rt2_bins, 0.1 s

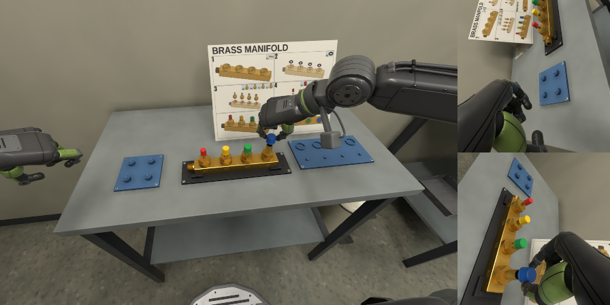R 458 -167 1005, 32 -12 -94, 34 94 -1, 11, tips 15 28 124, 16 62 125, 7 45 62, -10 43 56, -22 42 51. L 389 327 1021, 32 19 -93, -50 86 1, 22, tips 17 -21 106, 17 -73 107, 6 -43 74, -10 -40 66, -21 -39 60. Base. Head -7 47. Camera 100 -8 1347, 67 -8 -74, -12 -99 0

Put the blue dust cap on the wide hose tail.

0 128 128 128 128 128 128 255 128 128 128 128 128 128 128 128 128 128 128 128 128 128 128 128 128 128 128 128 128 197 128 128 128 128 128 128 128 128 128 128 128 128 128 128 128 128 128 128 128 128
